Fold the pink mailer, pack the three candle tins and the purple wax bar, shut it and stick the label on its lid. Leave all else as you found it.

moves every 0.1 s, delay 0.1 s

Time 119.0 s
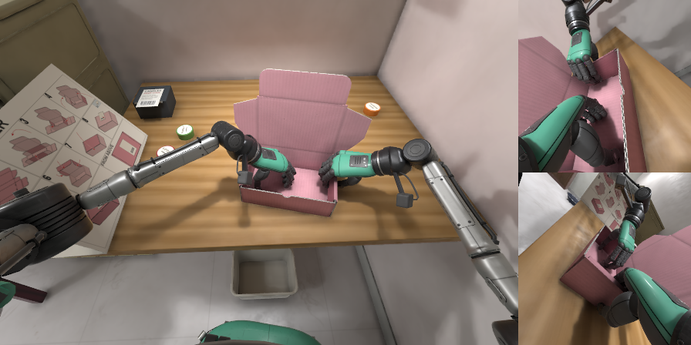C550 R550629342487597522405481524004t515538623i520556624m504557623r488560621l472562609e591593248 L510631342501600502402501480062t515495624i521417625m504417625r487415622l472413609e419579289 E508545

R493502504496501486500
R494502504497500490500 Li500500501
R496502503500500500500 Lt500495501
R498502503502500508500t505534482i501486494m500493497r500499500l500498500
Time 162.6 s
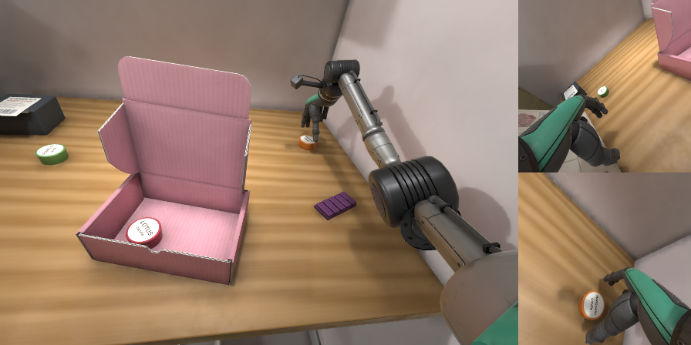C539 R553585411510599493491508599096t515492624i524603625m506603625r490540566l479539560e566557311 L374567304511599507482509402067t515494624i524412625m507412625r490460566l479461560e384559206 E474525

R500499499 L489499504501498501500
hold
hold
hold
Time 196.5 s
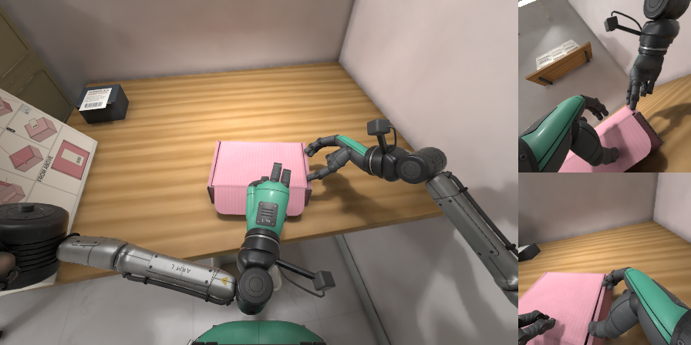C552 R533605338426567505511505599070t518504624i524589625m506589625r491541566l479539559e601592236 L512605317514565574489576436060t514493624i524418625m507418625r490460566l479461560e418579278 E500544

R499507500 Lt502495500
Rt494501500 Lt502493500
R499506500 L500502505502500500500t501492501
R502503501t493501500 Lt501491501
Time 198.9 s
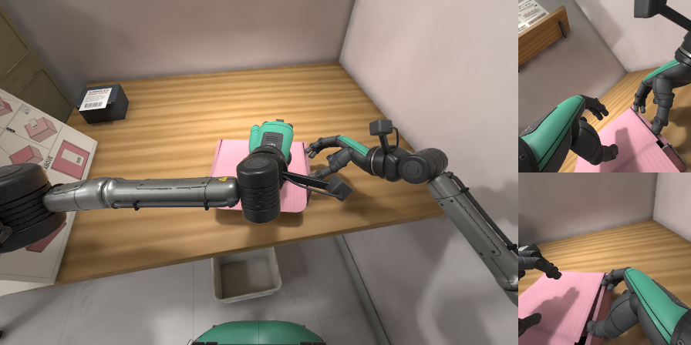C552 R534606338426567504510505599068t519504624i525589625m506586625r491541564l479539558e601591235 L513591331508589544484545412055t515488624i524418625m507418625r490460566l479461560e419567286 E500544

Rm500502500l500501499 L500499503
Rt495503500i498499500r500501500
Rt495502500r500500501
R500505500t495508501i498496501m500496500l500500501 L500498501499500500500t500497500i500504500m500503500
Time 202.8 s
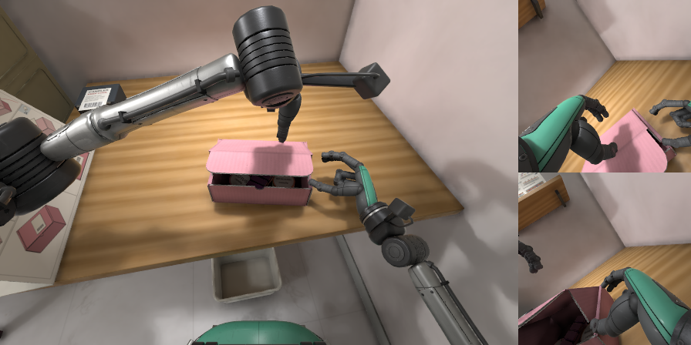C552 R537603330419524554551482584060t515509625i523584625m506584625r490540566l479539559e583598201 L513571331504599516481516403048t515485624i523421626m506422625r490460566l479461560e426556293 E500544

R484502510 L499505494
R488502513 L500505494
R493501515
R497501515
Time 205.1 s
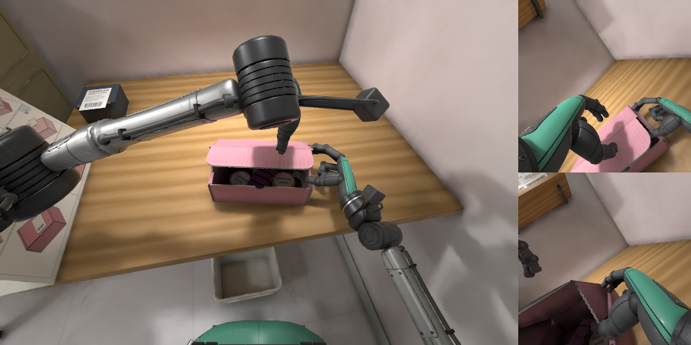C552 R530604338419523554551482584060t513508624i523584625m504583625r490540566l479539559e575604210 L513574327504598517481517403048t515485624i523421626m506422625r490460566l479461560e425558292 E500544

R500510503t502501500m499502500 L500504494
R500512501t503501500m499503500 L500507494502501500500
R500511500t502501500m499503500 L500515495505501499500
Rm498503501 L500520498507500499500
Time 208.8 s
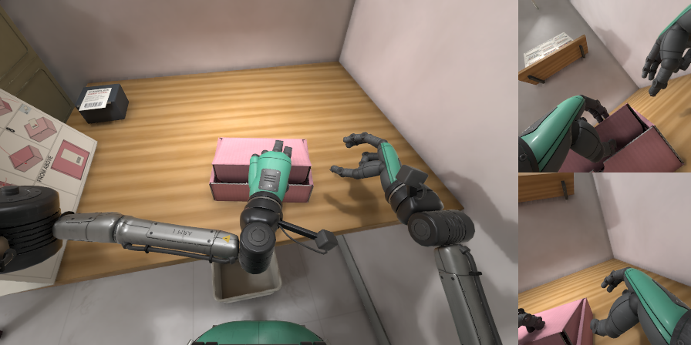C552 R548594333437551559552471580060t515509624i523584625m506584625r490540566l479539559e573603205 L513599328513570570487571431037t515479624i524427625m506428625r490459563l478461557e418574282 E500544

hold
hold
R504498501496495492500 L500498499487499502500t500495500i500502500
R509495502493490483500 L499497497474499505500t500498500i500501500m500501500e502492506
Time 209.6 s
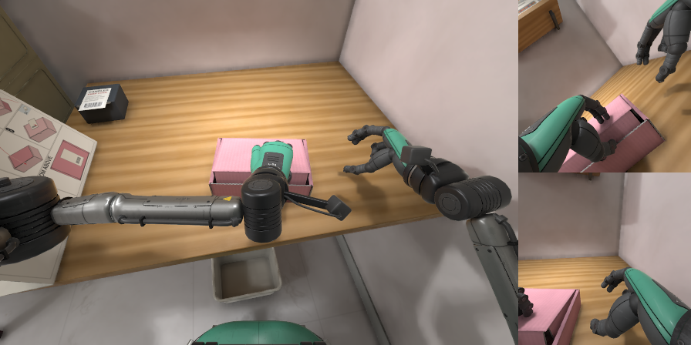C552 R553592334449575542528469591060t515509624i523584625m506584625r490540566l479539559e590598214 L513600325507593537484537409039t515480624i523426626m506426625r490459563l478461557e419571284 E500544

R510494502492489478500 L499513494490500502500t500502500m500499500
R510494502492489478500 L500514495494500501500
R510495502492488479500 L500513497496500501500
R509495502492488479500 L500509499497500500500m500502499
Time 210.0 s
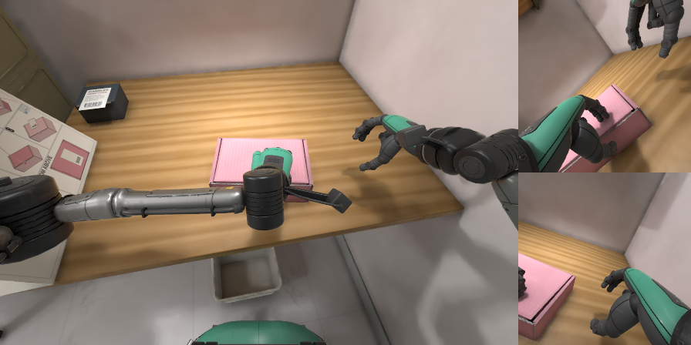C552 R558591334468591527506473596060t515509624i523584625m506584625r490540566l479539559e605589227 L513605322505597525483526405044t515483624i523424626m506423625r490459563l478461557e420571284 E500544

R509495502492489478500 L500497500498500500500
R509496502493490480500 L500484499
R506497501495493487500 L500472498499500500500i500499500m500499500r500500501l500500501
L497469497t500501500m500499501r500500502e500487507
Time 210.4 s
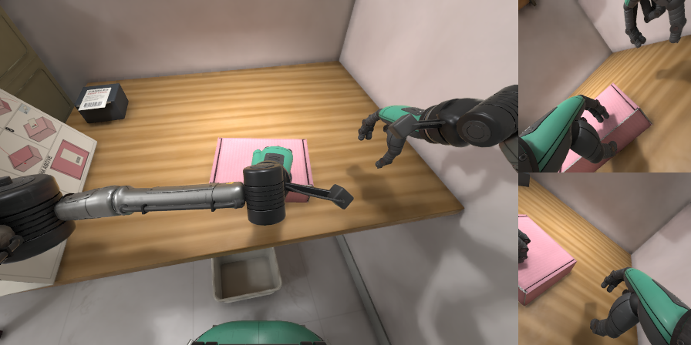C552 R563590334494599513484486598060t515509624i523584625m506584625r490540566l479539559e613578239 L513604322504597522483523404043t515483624i523424626m506424624r490459563l478461557e421571284 E500544

L480477506501498501500l500500502
L462491516504497501500m500499501
L451499521505496500500
L449500522505496500500r500501501l501500500e457489478
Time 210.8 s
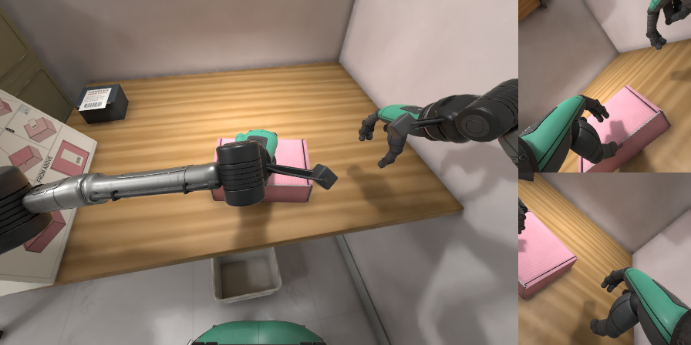C552 R563590334498599511481489598060t515509624i523584625m506584625r490540566l479539559e613577241 L502595326503597525486525404045t515483624i523423626m506423626r490459565l478461559e414567284 E500544

L450499522505496500500e460486477
L452499521506496500500e463486475
L452500521506496500500
L451500521506496501500
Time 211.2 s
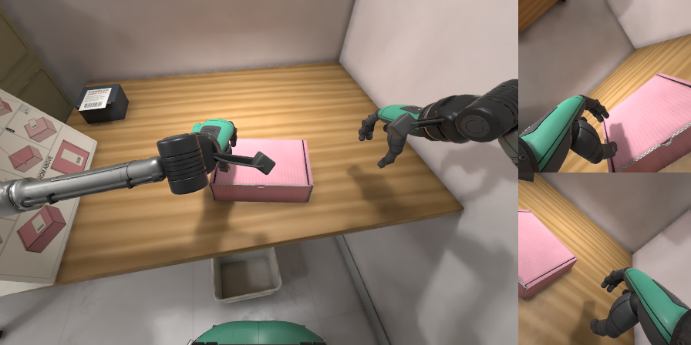C552 R563590334498599511481489598060t515509624i523584625m506584625r490540566l479539559e614577241 L482595335502595533492533406046t515484624i523423626m506423626r490460566l479461559e397562274 E500544

L451500522505496501500
L451499522505496500500
L451499522506496500500
L451500521506496500500e483485478
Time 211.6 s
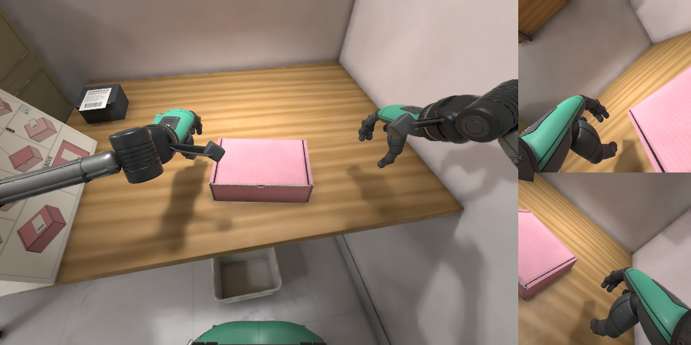C552 R563590334498599511481489598060t515509624i523584625m506584625r490540566l479539559e614577241 L461595345499592540497539408046t515484624i523423626m506423626r490460566l479461559e386557263 E500544

L451499521506496500500
L451499522506496500500
L451500522505496500500
L451500522505496500500
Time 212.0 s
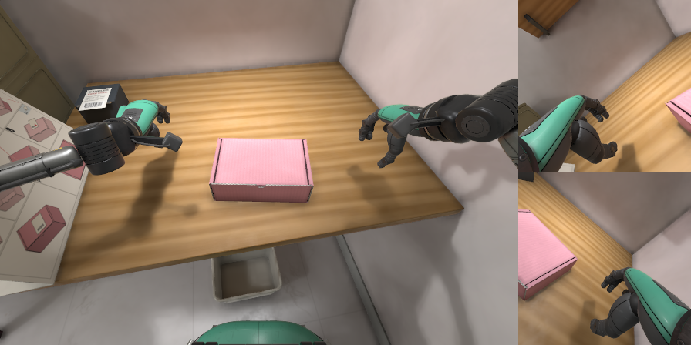C552 R563589334498599511481489598060t515509624i523584625m506584625r490540566l479539559e614577241 L440595355497588547502547412046t515484624i523423626m506423626r490460566l479461559e380551254 E500544

L451499521506496501500
L451499521506495500500
L452499521506495500500
L452500522506496500500
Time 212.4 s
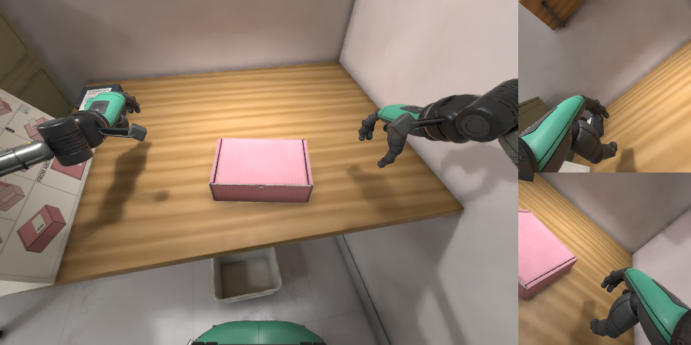C552 R563589334498599511481489598060t515509624i523584625m506584625r490540566l479539559e614577241 L419595364493584553507554416046t515484624i523423626m506423626r490460566l479461559e377549249 E500544

L451499522506496501500e500498501
L451500521505496501500
L452499521506496500500
L452501521506496500500
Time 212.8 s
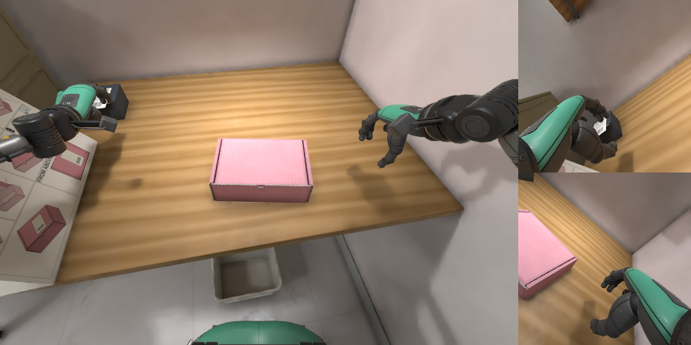C552 R563589334498599511481489598060t515509624i523584625m506584625r490540566l479539559e614577241 L399594374490580559511560421046t515484624i523423626m506423626r490460566l479461559e377549249 E500544

L452501522506496500500
L455505523505496500500
L466520522504497500500
L480533520
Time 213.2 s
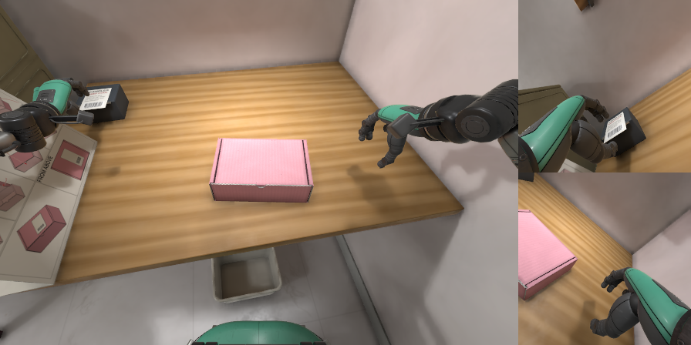C552 R563589334498599511481489598060t515509624i523584625m506584625r490540566l479539559e614577241 L379596384487575565516566426046t515484624i523423626m506423626r490460566l479461559e380553252 E500544

L492527512
L498511504
L500500500501499501500
Le499497501
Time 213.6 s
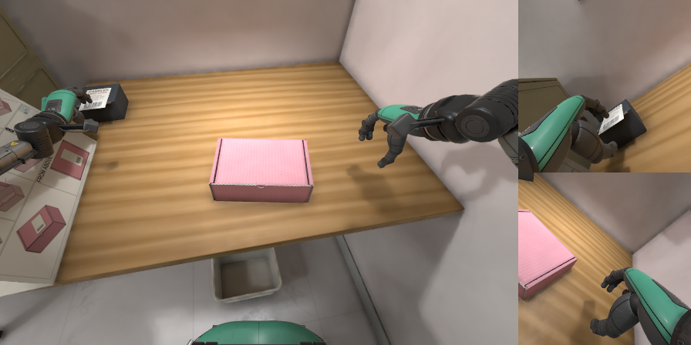C552 R563590334498599511481489598060t515509624i523584625m506584625r490540566l479539559e614577241 L375605388486575565516567427046t515484624i523423626m506423626r490460566l479461559e385562258 E500544

hold
hold
hold
hold
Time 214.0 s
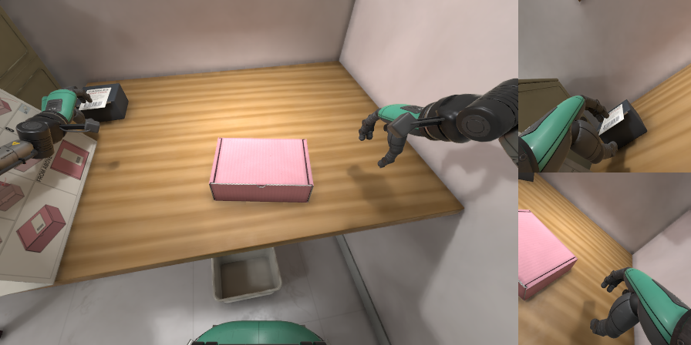C552 R563589334498599511481489598060t515509624i523584625m506584625r490540566l479539559e614577241 L376605388485574565516567428046t515484624i523423626m506423626r490460566l479461559e385561258 E500544

hold
L500499499
L500499498
hold
hold
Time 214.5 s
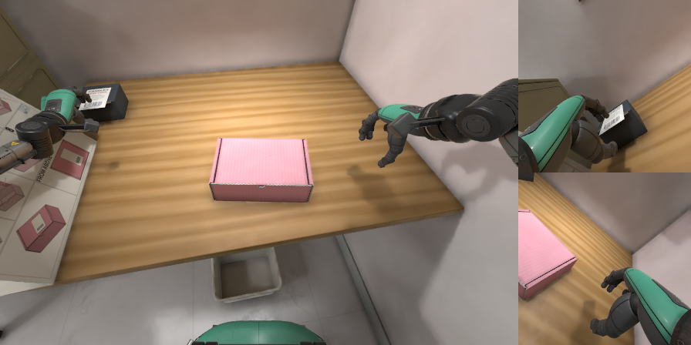C552 R563589334498599511481489598060t515509624i523584625m506584625r490540566l479539559e614577241 L376604388485574565516567428046t515484624i523423626m506423626r490460566l479461559e385560258 E500544

hold
L498502508t500495501i500505500m500506500
L495504516500501500500t500490501
L494502521t500495500i500505500m500506500
L495499520t500495500i500505500m500505500
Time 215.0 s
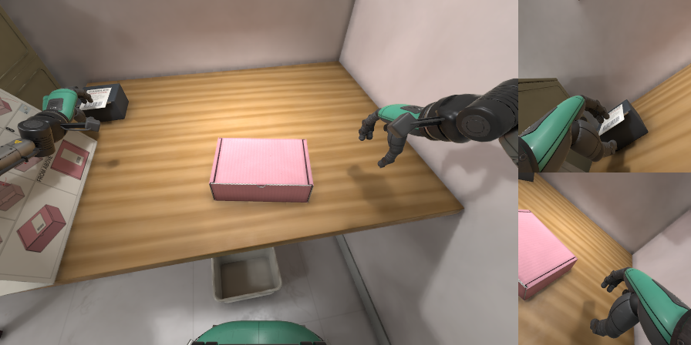C552 R563589334498599511481489598060t515509624i523584625m506584625r490540566l479539559e614577241 L375605391486574565516567427037t515479625i523427626m506427626r490460566l479461559e387562261 E500544

L498498513t500496499i500502500m500502499
Lt501487497i500505499m500505498r500499498l500500499
Lt500498499i500502499m500502499r500499500l500500501
Lt500493498i500505499m500505499r500500498l500500499
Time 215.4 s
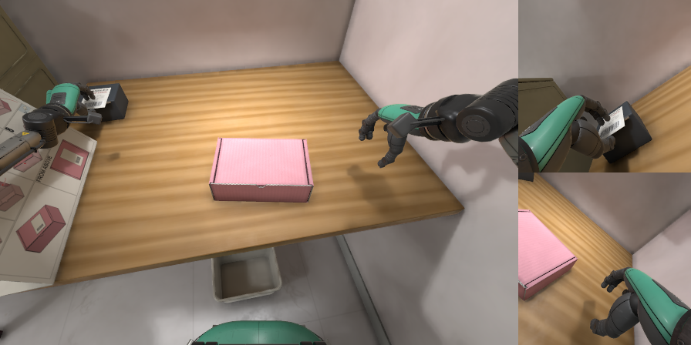C552 R563589334498599511481489598060t515509624i523584625m506584625r490540566l479539559e614577241 L373605397486574566515567427025t516471624i523431625m506432625r490460566l479461559e392564266 E500544

L500499500t499503501i500501500m500500501r500500501l500500501
L500497500t499501501i500502501m500503501
L500495499t499501502i500502501m500503501
Lt500498501i500504500m500504500
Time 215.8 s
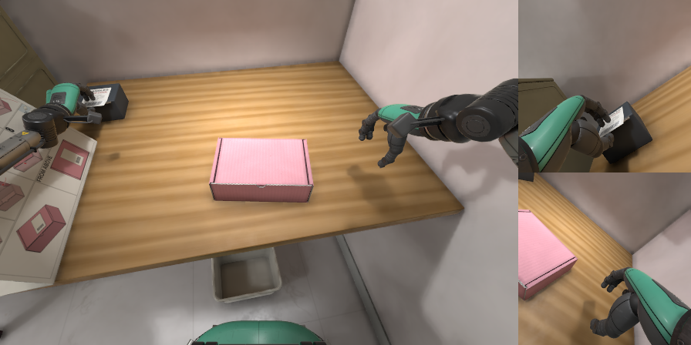C552 R563589334498599511481489598060t515509624i523584625m506584625r490540566l479539559e614577241 L373605397486574566515567427020t515470624i523434625m506435625r490460566l479461560e392564266 E500544

Lt500496500i500505500m500505500
L500499500t500495500i500505500m500505500
Lt500495500i500505500m500505500
Lt500496500i500505500m500505500
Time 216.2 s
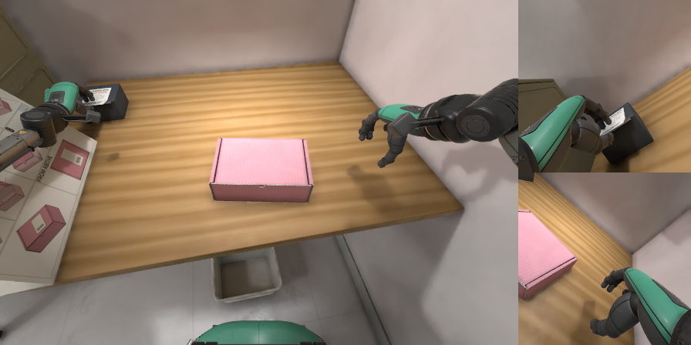C552 R563589334498599511481489598060t515509624i523584625m506584625r490540566l479539559e614577241 L373604396486574566515567427011t515466624i523440625m506441625r490459566l479461560e391563266 E500544

L500499500t500495500i500505500m500505500
L500494500t500495500i500505500m500505500
L500490501t500495500i500505500m500504500
L500488502t500496498i500502499m500502498l500500499
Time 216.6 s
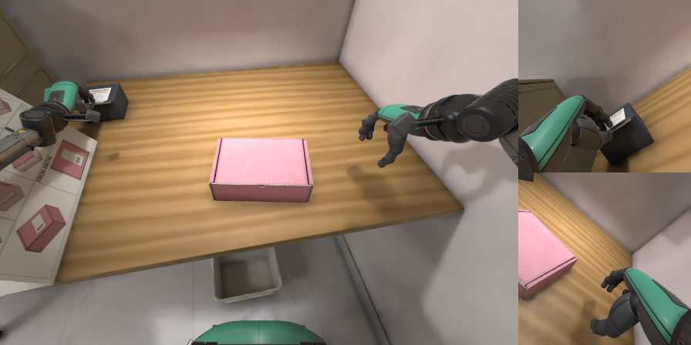C552 R563589334498599511481489598060t515509624i523584625m506584625r490540566l479539559e614577241 L373603396486574566515567427000t515461625i524446626m506446626r490459566l479461560e391562266 E500544

L500487502t501488495i499505497m499505496r500500497l500500498
L499481503t502481492i498508496m499508495l501500497
L498474505t502481491i498508496m499509495r500500497
L499472505t502486494i498506497m500506497r500500497l501499497
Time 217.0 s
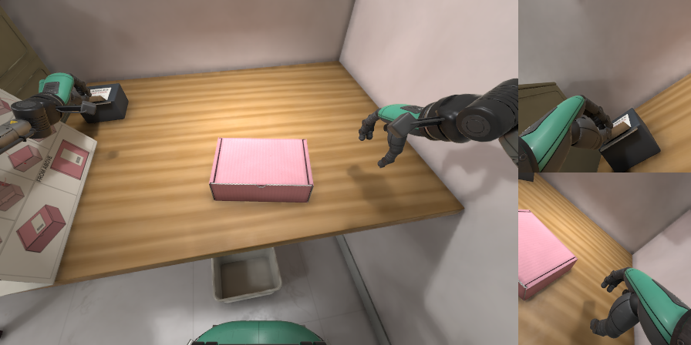C552 R563589334498599511481489598060t515509624i523584625m506584625r490540566l479539559e614577241 L373597397486574566515567427000t515456623i523449624m506449624r490459564l479461558e389558266 E500544

L500472504t502486494i498507497m500507497r500500497
L499471501t502485494i498508497r500500497l500500498
L500471498t502485493r500500497l500500498
L500471495l500500498e492476494
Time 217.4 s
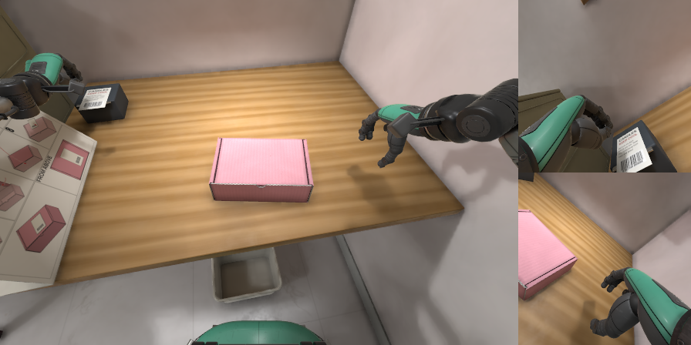C552 R563589334498599511481489598060t515509624i523584625m506584625r490540566l479539559e614577241 L373585399486574566515567427000t516455623i524448624m507450624r490460561l479460555e387549267 E500544

L502473495m498508496r500499497l500499498
L501482496t501492497i498505498m499504498l500499498
Lt500501500i499500500m500499500r500499497l500499498
R500500500 Lt500502500i500499500m500499501r499499499l500499499
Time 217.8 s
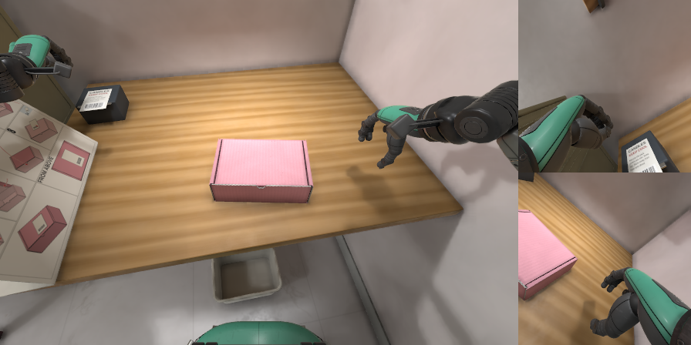C552 R563590335498599511481489598060t515509624i523584625m506584625r490540566l479539559e613577241 L373576398486574566515567427000t515455622i524448625m505450624r490459557l479459552e384541265 E500544

Lt500501500r499499501l500500501
Li500501500r500500503l500501502
Lr500500503l501501503
L501507498t500501500i499500500m501499500
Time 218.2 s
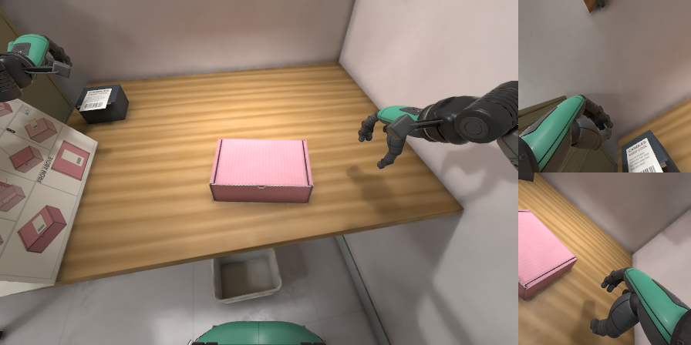C552 R563590334498599511481489598060t515509624i523584625m506584625r490540566l479539559e614577241 L373576397486574565515567427000t515457623i524447625m506449625r490458557l478459552e384541265 E500544

L501521495t500508501i501493500m501491500r500500503
L501532492t499516502i501487501m501485501r500500504l500500502
L501534491t500517501i500484500m500483500
L502534492m500489500r500500502
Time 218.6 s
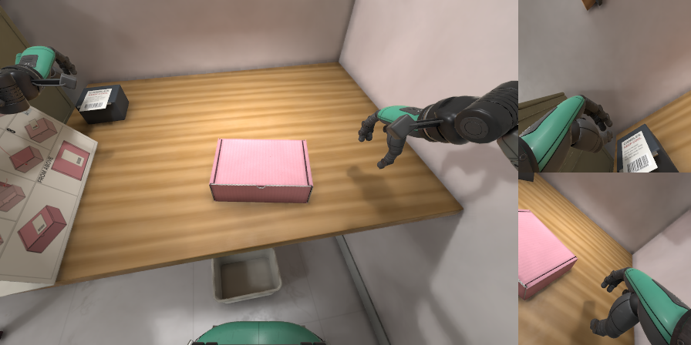C552 R563590334498599511481489598060t515509624i523584625m506584625r490540566l479539559e614577241 L373583396486574565515567427009t515465624i524441625m506441625r490458561l479460555e384546264 E500544

L502534493r500500502l500500502
L501534495t500502500e505520500
L501534497
L500529501r500501501l500500501
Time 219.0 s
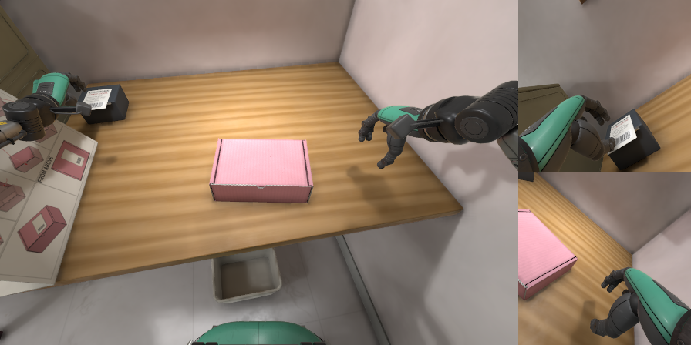C552 R563590334498599511481489598060t515509624i523584625m506584625r490540566l479539559e614577241 L374597393486574565515567427031t515476624i523430625m506430625r490458564l478460557e385555262 E500544

L498519506
L497509511r500501501
L497502515
L497500513l501501501
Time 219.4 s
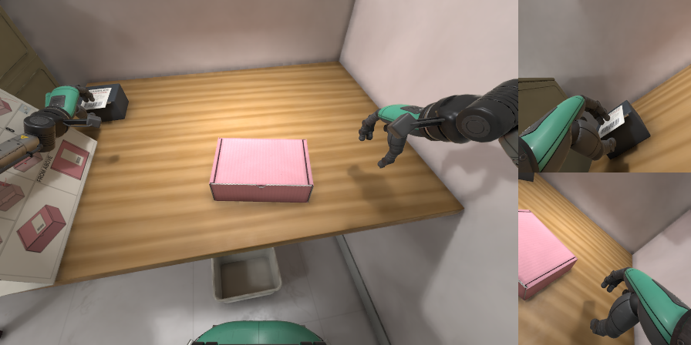C552 R563589334498599511481489598060t515509624i523584625m506584625r490540566l479539559e614577241 L374606394486574566515567427032t515477624i523430625m506430625r490459565l478460558e390562265 E500544

hold
hold
hold
hold
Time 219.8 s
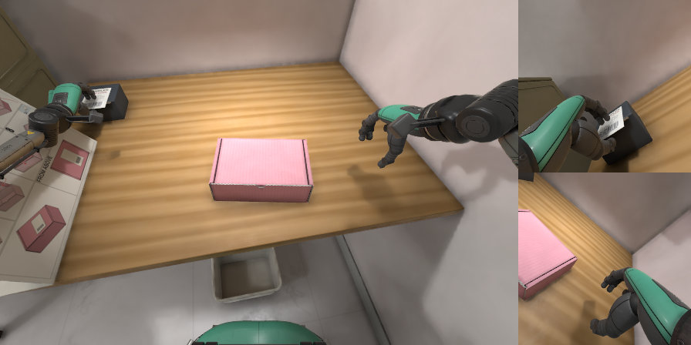C552 R563590334498599511481489598060t515509624i523584625m506584625r490540566l479539559e614577241 L373606398486574566515567427032t515477624i523430625m506430625r490460566l479461559e394564269 E500544

L500499500t500495500i500504500m500504500
L500497500
L500495500t500495500i500504500m500504500
L500494499t500495500i500504500m500504500
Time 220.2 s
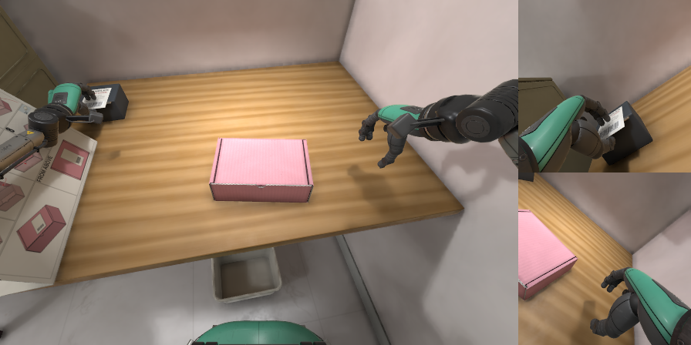C552 R563590334498599511481489598060t515509624i523584625m506584625r490540566l479539559e614577241 L373606398486574566515567427025t515473624i523433625m506433625r490460566l479461559e394564269 E500544

Lt500496500i500504500m500504500
Lt500496500i500504500m500504500
Lt500496500i500504500m500504500
Lt500496500i500504500m500504500
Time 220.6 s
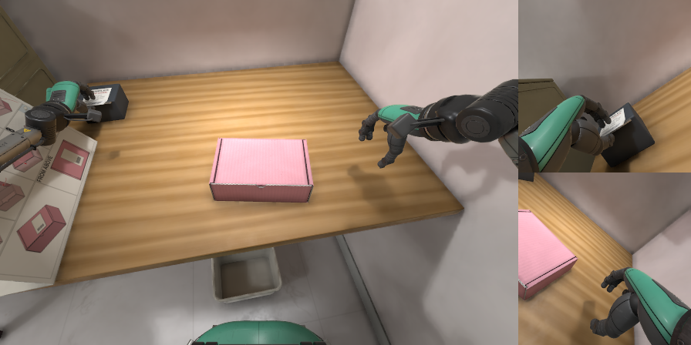C552 R563589334498599511481489598060t515509624i523584625m506584625r490540566l479539559e614577241 L373604398486574566515567427016t515468624i523438625m506438625r490460566l479461559e392562269 E500544

Lt500495500i500504500m500505500
Lt500495500i500504500m500505500
Lt499495500i500504500m500505500
Lt499495500i500504500m500505500
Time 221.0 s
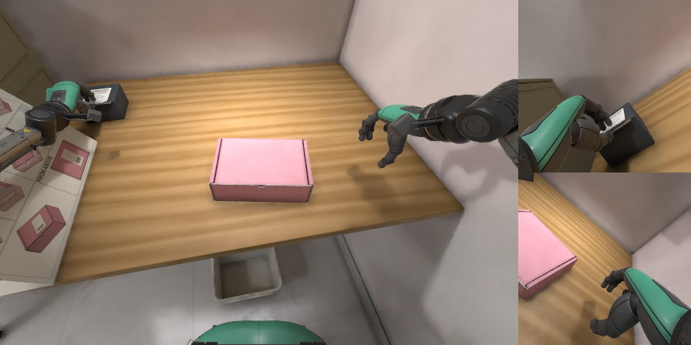C552 R563589334498599511481489598060t515509624i523584625m506584625r490540566l479539559e614577241 L373604398486574566515567427005t516463625i523443625m506443625r490460566l479461559e393562268 E500544

Lt500495500i500505500m500505500
Lt500499500i500505500m500500499
Lt501486495i499505498m499506497r500500499l500500499
Lt503473487i497510494m499512493r500500497l500500497
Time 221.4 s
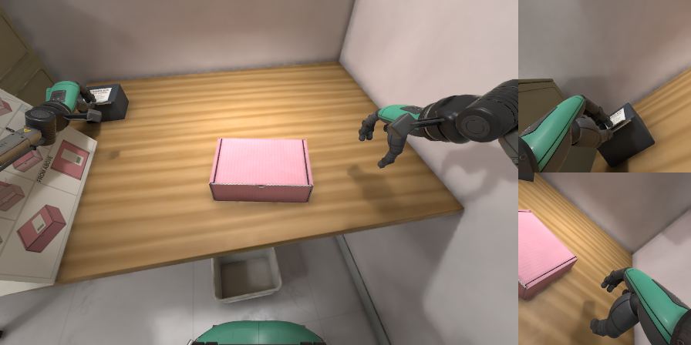C552 R563589334498599511481489598060t515509624i523584625m506584625r490540566l479539559e614577241 L373604398486574566515567428000t515461625i524446626m507446626r490460566l479461559e392562269 E500544

Lt505465481i496515492m498517491
Li496516492m498517490r500500497l501500497
Lt504469483r500500497
L501501500l501499498
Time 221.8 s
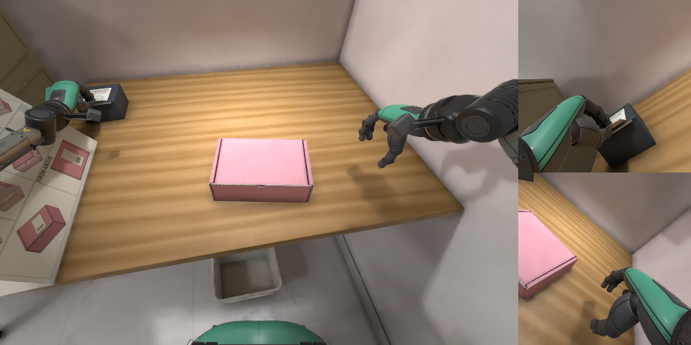C552 R563590334498599511481489598060t515509624i523584625m506584625r490540566l479539559e614577241 L373604398486574566515567428000t515457624i522447625m507446625r490460563l479461556e393562269 E500544

L499497502r500500497l500500498
L498493504l500500498
L498489505r500499497l500500498
L498487505
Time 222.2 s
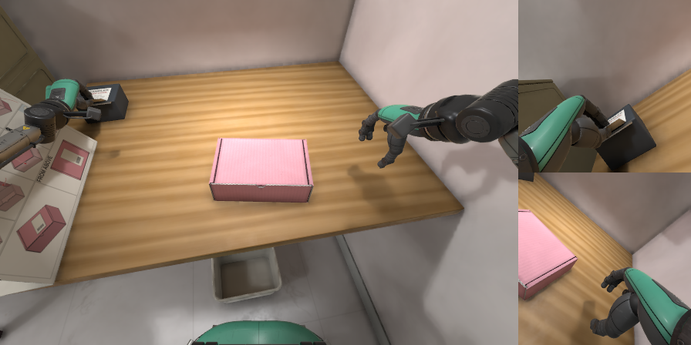C552 R563590334498599511481489598060t515509624i523584625m506584625r490540566l479539559e614577241 L373603399486574566515567427000t514456624i518447624m506447625r490460559l479460553e393561269 E500544

L498483507
L498480510t504470483i501516492r499499499l500499499
L497478511
L498477509
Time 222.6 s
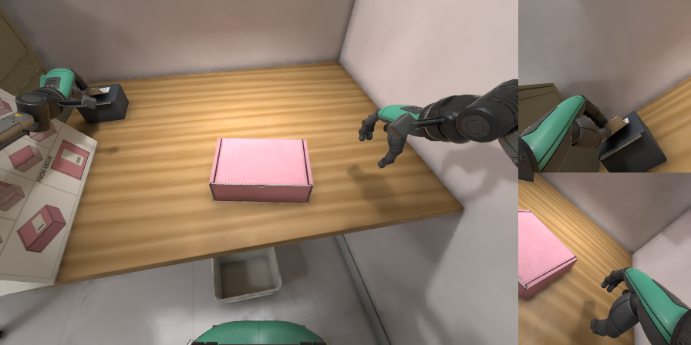C552 R563589334498599511481489598060t515509624i523584625m506584625r490540566l479539559e614577241 L372596402486574566515567427000t514456623i518446625m506447625r490459557l479460552e393556272 E500544

L499476506t504470484i503518492r500499499l500499499
L499475504
L500475501
L500475498
